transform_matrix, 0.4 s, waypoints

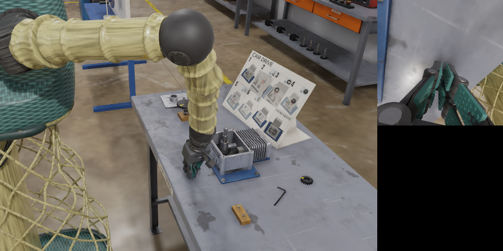R 562 -234 891, -7 32 -95, -97 -23 0, 7. Base. Camera 261 -1306 1757, 22 83 -52, 97 -25 3
matrix: 0.223 -0.972 -0.072 0.562 -0.919 -0.235 0.317 -0.234 -0.325 -0.005 -0.946 0.891; gripper: 0.007
base: 0.000 0.000 0.000

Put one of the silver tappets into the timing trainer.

matrix: 0.220 -0.973 -0.072 0.564 -0.919 -0.231 0.319 -0.235 -0.327 -0.004 -0.945 0.891; gripper: 0.039
